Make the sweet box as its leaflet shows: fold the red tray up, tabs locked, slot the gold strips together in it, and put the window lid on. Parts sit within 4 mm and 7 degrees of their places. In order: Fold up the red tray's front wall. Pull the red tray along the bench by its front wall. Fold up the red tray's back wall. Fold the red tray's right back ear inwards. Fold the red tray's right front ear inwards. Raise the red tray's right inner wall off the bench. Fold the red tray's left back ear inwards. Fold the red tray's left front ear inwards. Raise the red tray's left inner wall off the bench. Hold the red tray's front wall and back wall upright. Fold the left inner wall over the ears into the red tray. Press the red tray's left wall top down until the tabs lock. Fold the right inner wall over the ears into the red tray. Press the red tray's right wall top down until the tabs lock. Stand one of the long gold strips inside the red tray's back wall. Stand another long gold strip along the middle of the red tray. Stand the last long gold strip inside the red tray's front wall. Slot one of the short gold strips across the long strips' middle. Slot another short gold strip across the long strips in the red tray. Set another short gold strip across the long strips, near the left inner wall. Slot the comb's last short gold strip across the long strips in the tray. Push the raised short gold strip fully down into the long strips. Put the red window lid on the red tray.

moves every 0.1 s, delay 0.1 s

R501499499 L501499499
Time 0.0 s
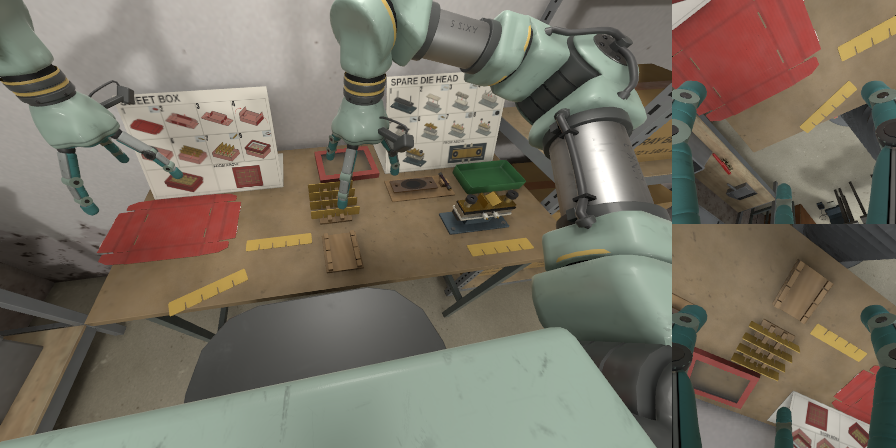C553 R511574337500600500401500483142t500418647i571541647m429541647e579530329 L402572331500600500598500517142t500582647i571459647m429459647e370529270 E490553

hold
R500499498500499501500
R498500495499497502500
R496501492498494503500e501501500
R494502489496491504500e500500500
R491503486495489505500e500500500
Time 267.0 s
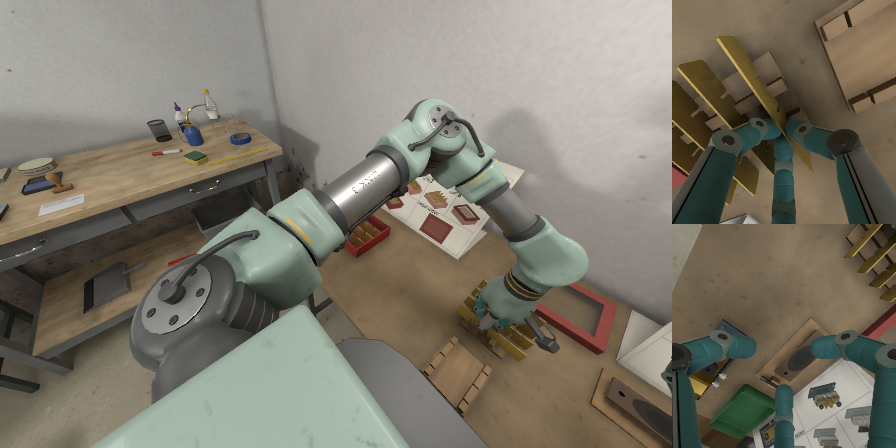C543 R618591255500600500566500575053t500465636i530518636m470517636e629548188 L587630305500600500422500438004t500511647i509495647m492495648e535534335 E552543

Lt500493497i493504497m503502497
Lm502502497
Lt500495498i496504498m503503497
Lm503504497
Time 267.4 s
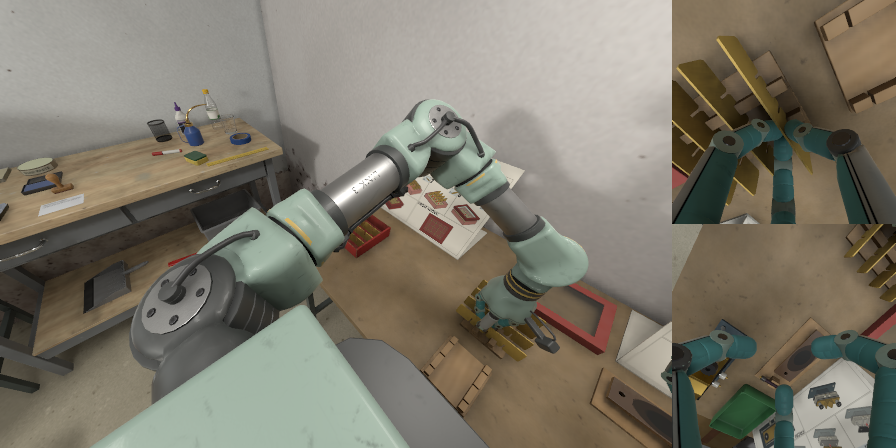C543 R618591255500600500566500575053t500465636i530518636m470517636e629548188 L587630305500600500422500438002t500509647i507495647m493495647e535535335 E552543

L498497500
L499495500
L499490500
L499483500
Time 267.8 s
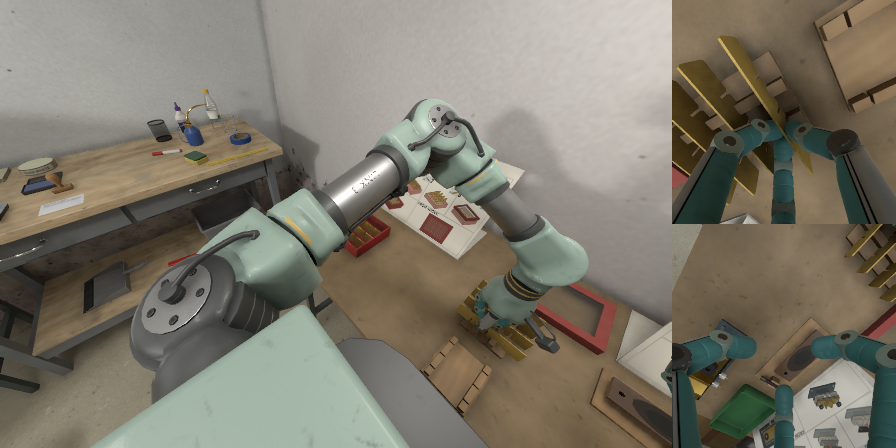C543 R618591255500600500566500575053t500465636i530518636m470517636e629548188 L587629305500600500422500438002t500509647i507495647m493495646e535534335 E552543

L498473500
L498462500
L498462500m502504499
L499473500
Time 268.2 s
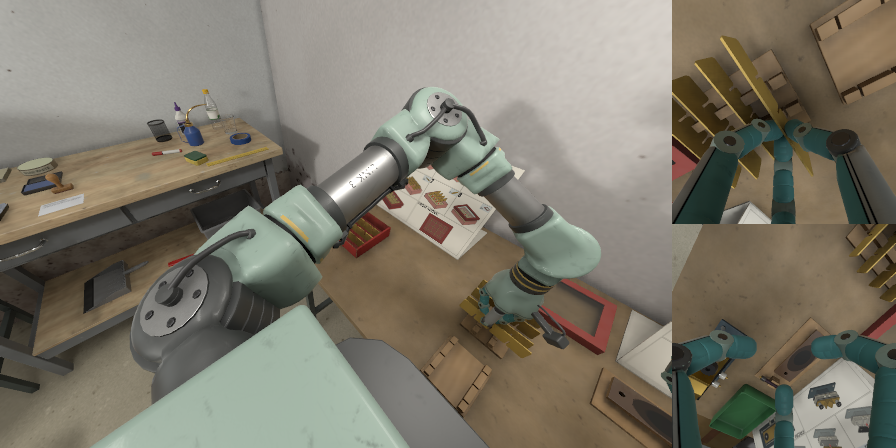C543 R617591255500600500566500575053t500465636i530518636m470517636e629548188 L587621305500600500422500438002t500509647i507495647m493495646e532527335 E552543

hold
hold
hold
hold
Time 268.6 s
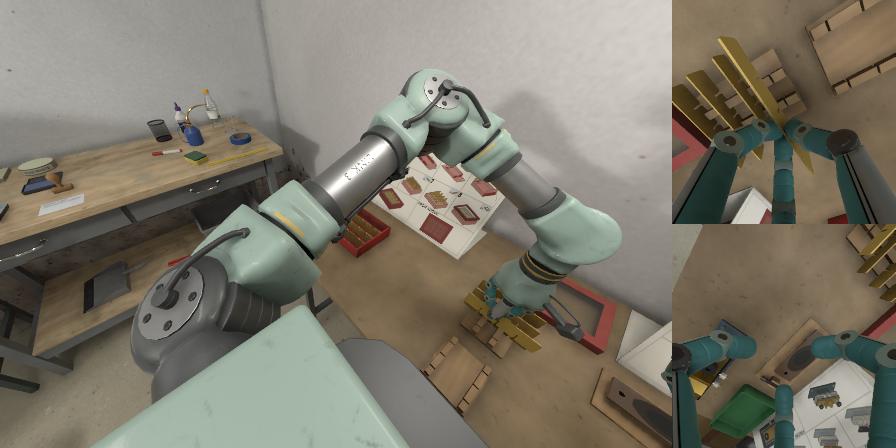C543 R618591255500600500566500575053t500465636i530518636m470517636e629548188 L587616305500600500422500438002t500509647i507495647m493495647e532525335 E552543

L482498518500491500500
L466497536500481499500
L451496553500473499500
L446496557499471499500e442498541
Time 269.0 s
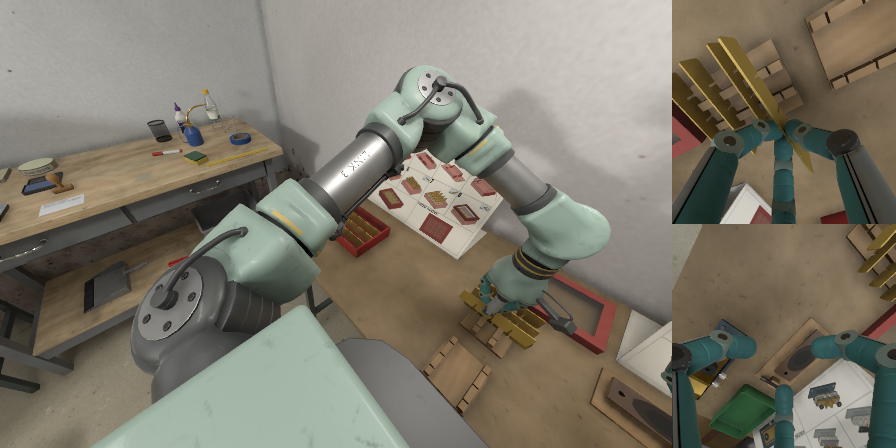C543 R617591256500600500566500575053t500465636i530518636m470517636e628548188 L582616312500600500429500429002t500509647i507495647m493495647e523523342 E552543

L446497558499470500500e439505540
L447497558500470500500e436513539
L448497557500470500500e432518536
L447497557500470500500e432517530
